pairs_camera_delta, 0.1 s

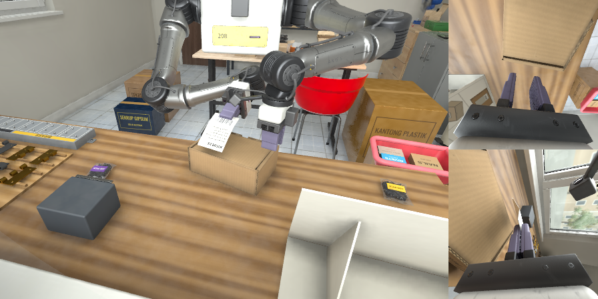R 9 -93 735, -46 71 -53, -14 -65 -74, 0. L 119 -21 651, -2 85 52, 50 -44 74, 28. Base. Camera 480, 1 -84 -54

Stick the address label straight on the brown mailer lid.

R: position x=+18 y=-5 z=+8 rotation rx=-0.1 ry=+0.6 rz=+0.4 grip=-1 | L: position x=+0 y=+0 z=+1 | base forward=+0 left=+0 turn_left=+0.0
